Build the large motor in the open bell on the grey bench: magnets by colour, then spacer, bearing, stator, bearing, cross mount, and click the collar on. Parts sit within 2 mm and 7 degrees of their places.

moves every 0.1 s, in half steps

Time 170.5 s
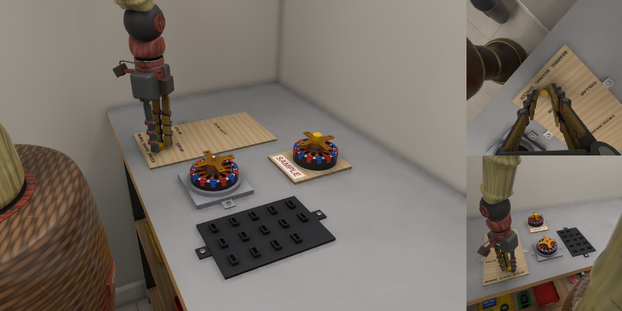C530 R452609456500600500534500594028e429448409

hold
R498498498
hold
hold
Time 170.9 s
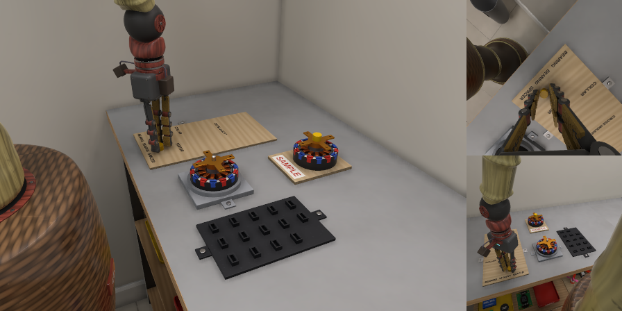C530 R452609456500600500534500594024e429448410

hold
hold
hold
hold
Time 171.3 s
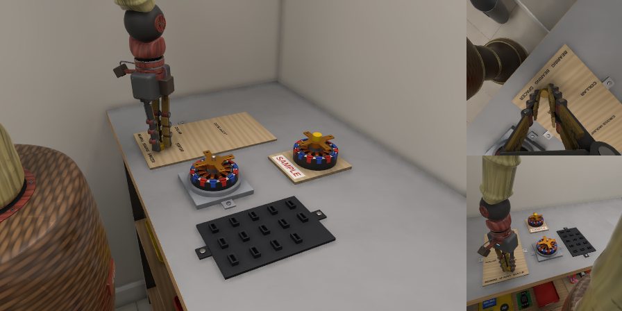C530 R452609456500600500534500594018e429448410

R498494498
R500482496
R506466492
R523442473
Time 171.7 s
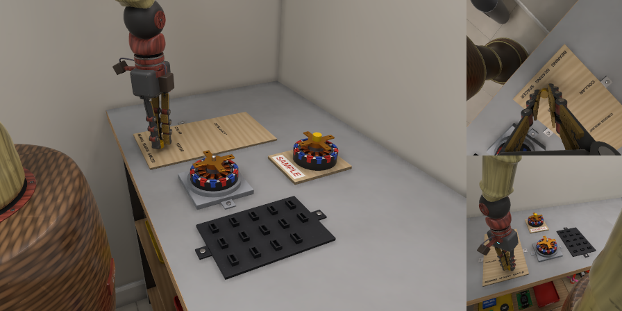C530 R453608456500600500534500594018e429447407

R544426450
R563420428
R577426415
R583450411
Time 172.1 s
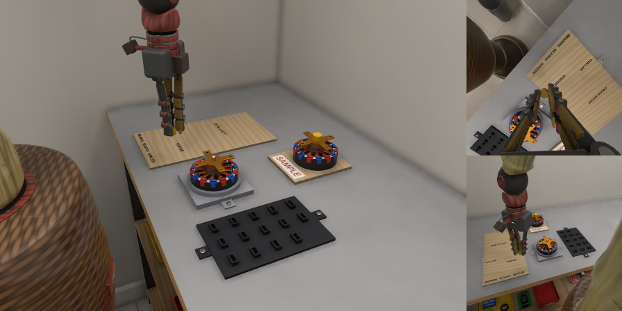C530 R465592443499600502534499594017e429437392

R583476411
R581492413
R579496417
R562498432
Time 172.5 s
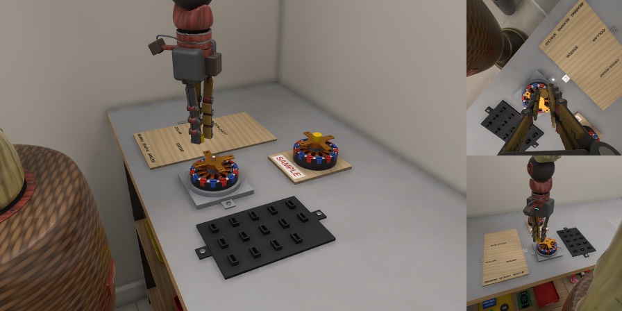C530 R480589428499600501534499594017e434436383

R542500450
R519508473
R506516490
hold
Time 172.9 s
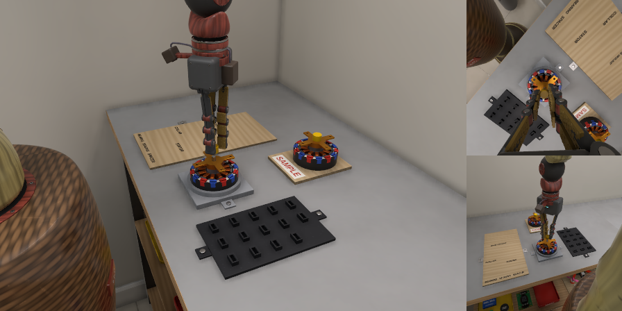C530 R488591419500600500534500594017e437437382

hold
R498498498
hold
hold
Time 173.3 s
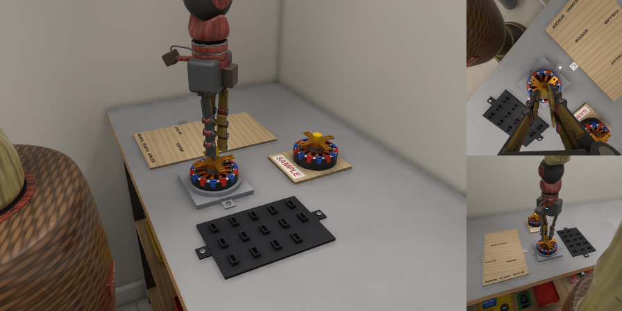C530 R488591420500600500534500594017e438437382

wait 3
R498498498
R498502496
R498506496
R500508498
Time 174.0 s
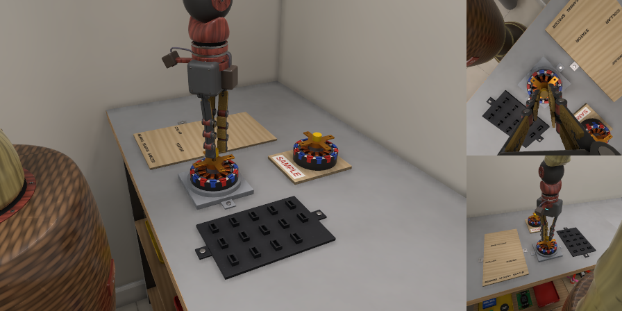C530 R488592420500600500534500594017e438438383

R500508498
R498508498
R498508498
R498508498
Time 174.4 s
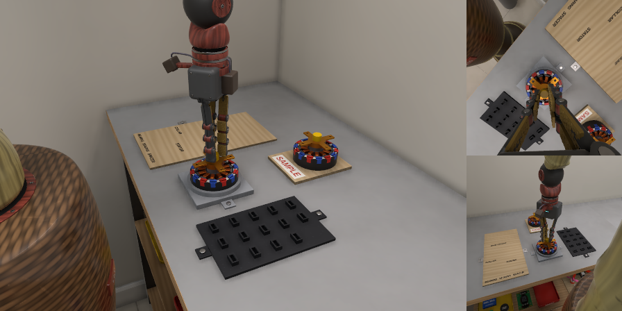C530 R488594420500600500534500594017e440439384

R496510496
R496516494
R494518494
R494520494
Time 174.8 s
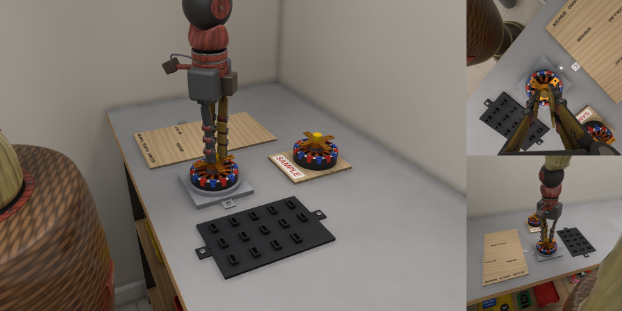C530 R488595419500600501534499594017e440439384

hold
hold
R496512496
R498506498
R498500498
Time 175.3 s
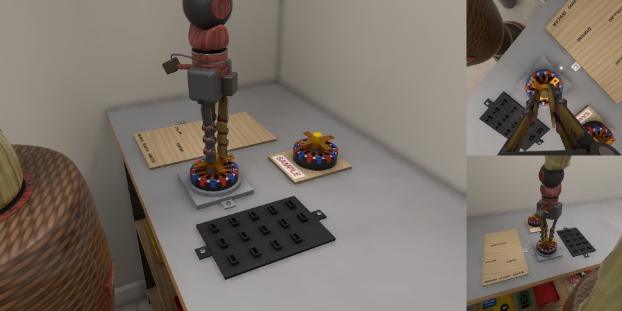C530 R488595420500600500534500594017e440439384

R500496498
R500494498
hold
hold
hold
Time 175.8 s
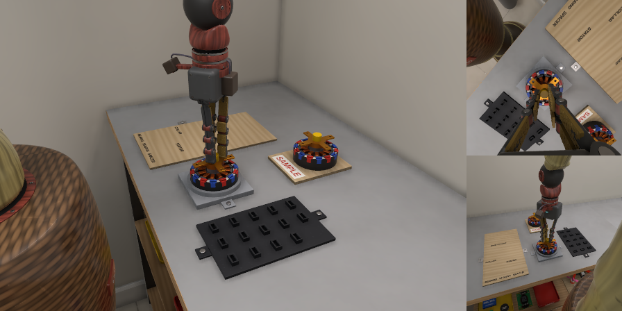C530 R488595420500600500534500594017e440439384

R500496498500500500510
hold
hold
hold
hold
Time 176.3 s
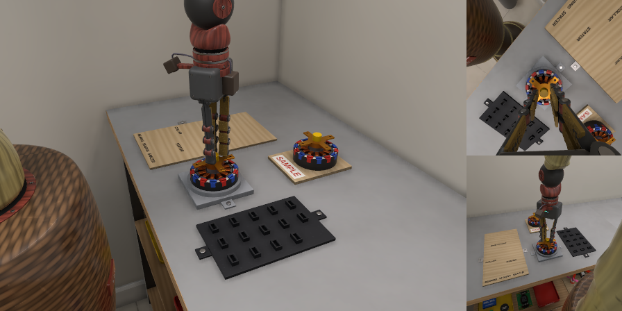C530 R488595420500600500534500594028e440439384

hold
R496496498
R498490498
R498478498
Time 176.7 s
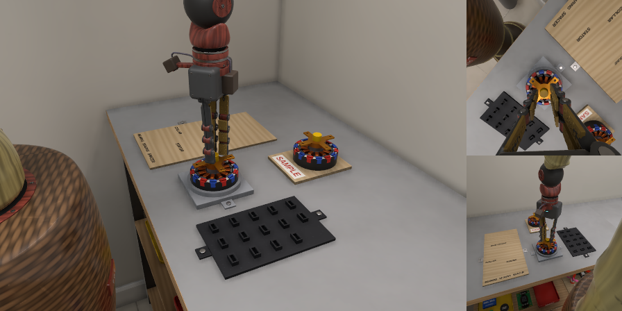C530 R488594420500600500534500594028e440439384

R498458498
R498440498
R498424498
R498420496
